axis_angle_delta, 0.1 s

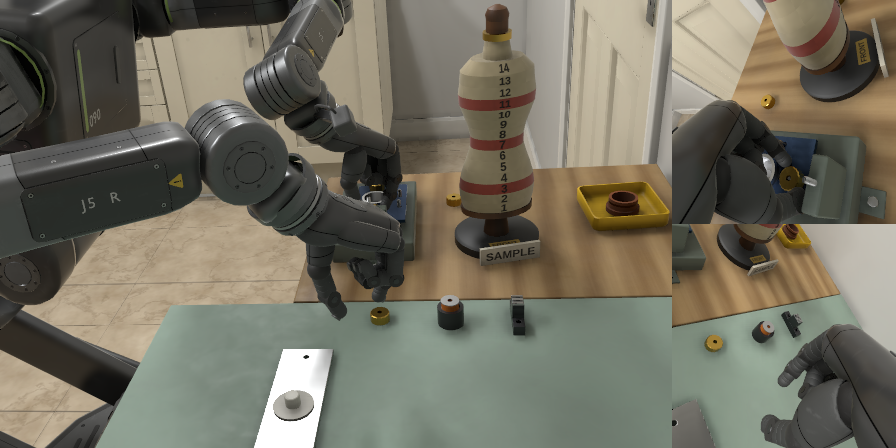R 473 -325 103, 0 0 -100, 82 57 0, 17, tips 15 24 124, 15 70 126, 7 43 74, -10 41 66, -22 39 60. L 467 -45 59, 0 -1 -100, -78 -62 0, 12, tips 16 -27 124, 15 -64 125, 7 -44 65, -10 -42 58, -22 -41 53. Base. Camera 559 -919 518, -15 86 -48, 99 11 -10

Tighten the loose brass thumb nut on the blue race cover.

right position: 0.0 0.0 0.0; rotation: 0.55 0.84 0.03 0.1; thumb: 0.0 0.0 0.0; index: 0.0 0.0 0.0; middle: 0.0 0.0 0.0; ring: 0.0 0.0 0.0; little: 0.0 0.0 0.0
left position: -0.1 0.0 -0.1; rotation: 0.03 0.02 1.00 12.0; gripper: 0.7; thumb: -0.1 -0.4 0.0; index: 0.0 0.2 0.1; middle: -0.1 0.0 0.9; ring: 0.0 0.1 0.8; little: 0.1 0.2 0.7
base: 0.0 0.0 0.0
